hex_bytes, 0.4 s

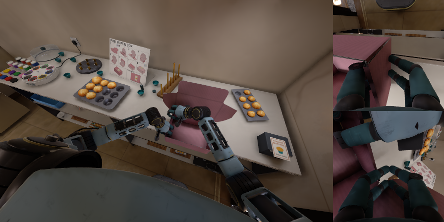R 29 574 387, -59 67 46, -62 -74 27, 0, tips 19 -4 131, 19 8 131, -19 6 132, -19 -7 132. L 4 658 300, 30 95 8, -91 26 32, 4, tips 19 7 129, 19 -13 129, -19 -13 130, -19 6 129. Base. Head 18 55. Camera 693, 0 82 57, 100 0 0

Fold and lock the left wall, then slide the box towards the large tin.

8127F77EB800800800FED8008018088007EE8018007F77FB80080F7F7800800800800800800FFF800800800800800800800800800800800800800800800800800
